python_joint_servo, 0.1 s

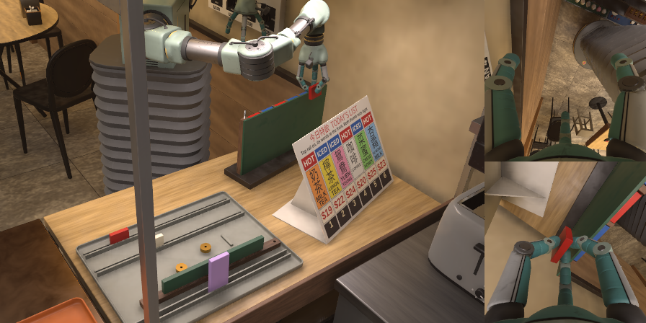R joints 92 27 -77 89 -139 127 56, 559 -130 271, 11 -1 -99, -77 63 -8, 13, tips 0 -17 147, 11 7 146, -11 7 146. L joints -25 130 34 142 -85 75 -45, 299 262 288, 0 0 -100, 0 -100 0, 142, tips 0 82 147, 71 -41 147, -71 -41 147. Torso joints 455. Base. Camera 457 -1698 974, -6 84 -54, 99 10 5
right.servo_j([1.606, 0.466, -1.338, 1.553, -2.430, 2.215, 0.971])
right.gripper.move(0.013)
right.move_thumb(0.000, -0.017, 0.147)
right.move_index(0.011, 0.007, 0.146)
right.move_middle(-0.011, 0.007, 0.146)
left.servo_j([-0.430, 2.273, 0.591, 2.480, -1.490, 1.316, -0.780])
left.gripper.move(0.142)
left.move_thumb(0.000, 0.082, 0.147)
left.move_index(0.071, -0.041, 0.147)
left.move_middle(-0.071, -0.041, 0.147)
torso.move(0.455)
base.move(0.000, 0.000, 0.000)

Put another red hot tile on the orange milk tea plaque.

right.servo_j([1.611, 0.294, -1.341, 1.465, -2.454, 2.202, 1.049])
right.gripper.move(0.000)
right.move_thumb(0.000, -0.012, 0.145)
right.move_index(0.011, 0.003, 0.145)
right.move_middle(-0.010, 0.004, 0.145)
